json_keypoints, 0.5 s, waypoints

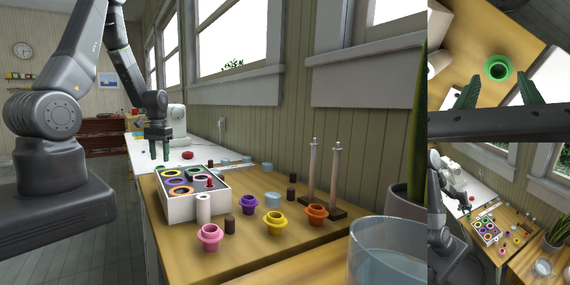R 409 99 82, 0 -1 -100, -33 94 -1, 55. Base. Camera 13 -668 298, 65 73 -19, 74 -67 -1
{"arm": {"points": [408.8, 99.9, 202.0, 421.2, 63.7, 82.2, 396.3, 134.7, 81.7]}, "base": [0.0, 0.0, 0.000]}

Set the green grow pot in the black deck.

{"arm": {"points": [409.4, 99.4, 168.2, 422.0, 64.0, 48.2, 397.1, 135.0, 48.3]}, "base": [0.0, 0.2, 0.000]}
